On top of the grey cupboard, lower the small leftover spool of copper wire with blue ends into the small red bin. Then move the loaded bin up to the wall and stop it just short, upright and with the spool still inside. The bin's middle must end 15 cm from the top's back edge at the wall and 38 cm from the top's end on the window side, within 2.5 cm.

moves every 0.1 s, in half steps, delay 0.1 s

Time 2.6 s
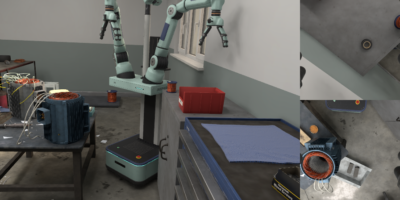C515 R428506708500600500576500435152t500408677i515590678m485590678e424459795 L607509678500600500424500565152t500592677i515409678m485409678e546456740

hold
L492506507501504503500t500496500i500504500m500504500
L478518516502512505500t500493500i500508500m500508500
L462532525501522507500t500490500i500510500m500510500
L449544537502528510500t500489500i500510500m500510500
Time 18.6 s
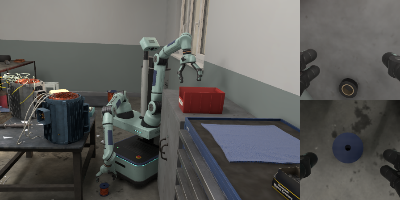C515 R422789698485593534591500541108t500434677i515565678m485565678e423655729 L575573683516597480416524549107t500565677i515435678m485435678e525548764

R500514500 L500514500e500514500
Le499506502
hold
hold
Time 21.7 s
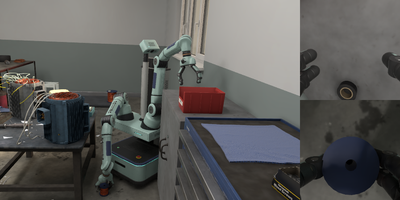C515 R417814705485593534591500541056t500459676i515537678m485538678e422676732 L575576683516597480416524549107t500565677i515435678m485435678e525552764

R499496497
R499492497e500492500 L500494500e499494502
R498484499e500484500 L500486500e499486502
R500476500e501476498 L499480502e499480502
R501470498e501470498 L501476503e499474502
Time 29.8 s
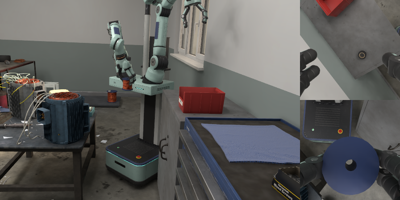C515 R466579686525593527573500432056t500459676i515536678m485538678e431489750 L574476682516597480416524549107t500565677i515435678m485435678e525452764

R592442488500540500500
R599452489500540500500
R603464489498538499500
R605474490498538499500
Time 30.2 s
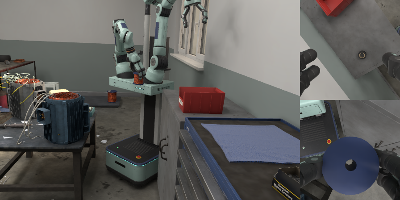C515 R486568683532593519550501413056t500459676i515536678m485538678e441485754 L575476682516597480416524549107t500565677i515435678m485435678e525452764

R607486491499540497500
R608494492499540497500
R608498492498540499500e570500517
R609500494498540499500
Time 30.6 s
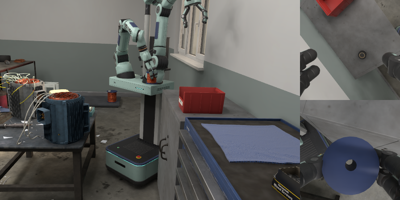C515 R509566681537593509523501403056t500459676i515536678m485538678e452484756 L574476682516597480416524549107t500565677i515435678m485435678e525452764

R609500494498540499500
R608500492498538499500
R609504490498526499500
R610508488498514499500
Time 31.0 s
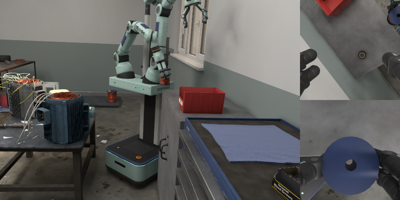C515 R533567679538593499495501400056t500459676i515536678m485538678e468486759 L575476682516597480416524549107t500565677i515435678m485435678e525452764

R609520490
R600536490
R577556491
R551570493
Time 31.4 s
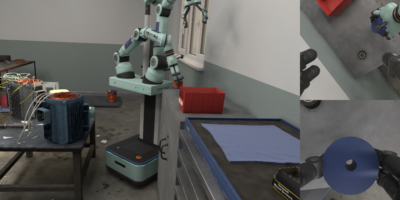C515 R555574677537593498492501400056t500459676i515536678m485538678e483500756 L575476682516597480416524549107t500565677i515435678m485435678e525452764

R524564497498500499500
R505546498
R496526498
R494516499
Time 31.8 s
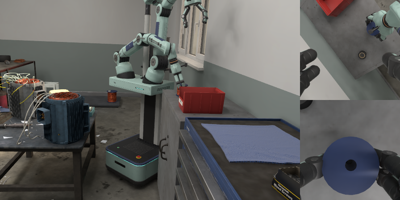C515 R561587677537593497492501400056t500459676i515536678m485538678e488509754 L575476682516597480416524549107t500565677i515435678m485435678e525452764

R498506499
hold
hold
R497494501
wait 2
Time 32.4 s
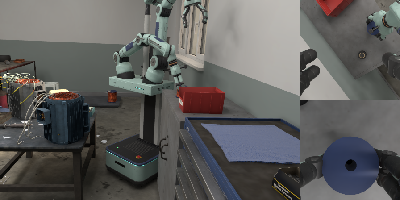C515 R560589677538593497492500400056t500459676i515536678m485538678e488509753 L575476682516597480416524549107t500565677i515435678m485435678e525452764

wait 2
R498496504
hold
R499494502
Rt500530492
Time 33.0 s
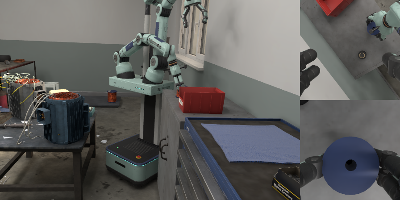C515 R560589677538593497492500400056t500459676i515536678m485538678e488509753 L575476682516597480416524549107t500565677i515435678m485435678e525452764

hold
R499500502t500516497i500485496m500484496
Rt500501500i500500501m500500501
R497498501t500499500i500501500m500501500
hold
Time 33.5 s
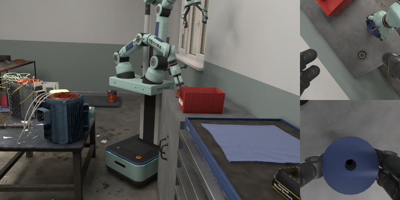C515 R560589677538593497492500400057t500458676i515537678m485538678e488509753 L575476683516597480416524549107t500565677i515435678m485435678e525452764

Rt500500499i500500499m500500499
Ri500501500m500501500
Rt500497500i500505500m500505500
Rt500492501i500511500m500510500
R500500500t500487501i500513500m500512500
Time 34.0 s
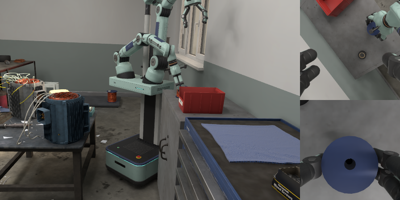C515 R560589677538593497492500400065t500454676i515541678m485542678e488509753 L575476683516597480416524549107t500565677i515435678m485435678e525452764

Rt500487500i500513499m500512499
Rt500490500i500511500m500510500
Rt500496500m500507500
Ri500504500
